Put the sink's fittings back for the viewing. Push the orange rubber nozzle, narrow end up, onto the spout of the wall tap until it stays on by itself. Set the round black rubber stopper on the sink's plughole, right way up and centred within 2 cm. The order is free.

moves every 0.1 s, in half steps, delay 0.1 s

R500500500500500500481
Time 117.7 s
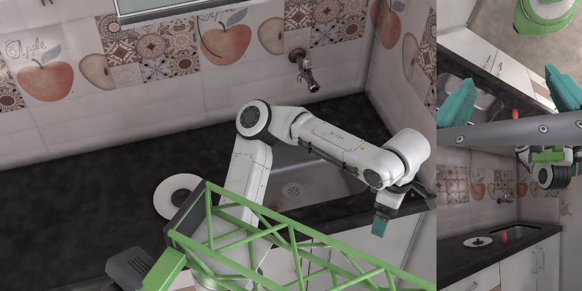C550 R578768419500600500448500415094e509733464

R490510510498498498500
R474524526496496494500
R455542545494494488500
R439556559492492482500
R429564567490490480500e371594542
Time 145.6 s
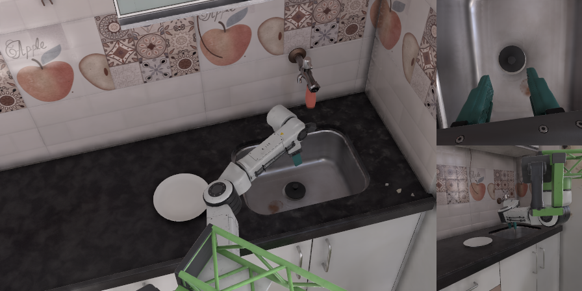C550 R542871552523597509535500407048e480825476

R500482500e504498500
hold
hold
hold
hold
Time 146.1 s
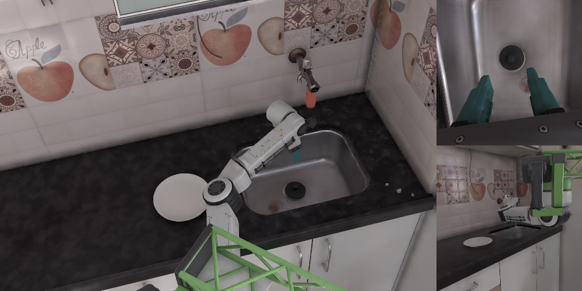C550 R541868552523597509535500406048e480823477

hold
hold
hold
hold
hold
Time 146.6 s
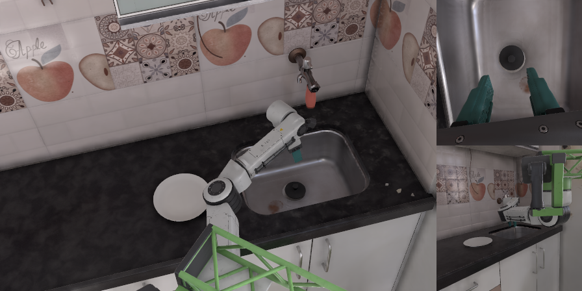C550 R541868552523597509535500406048e480823477

done
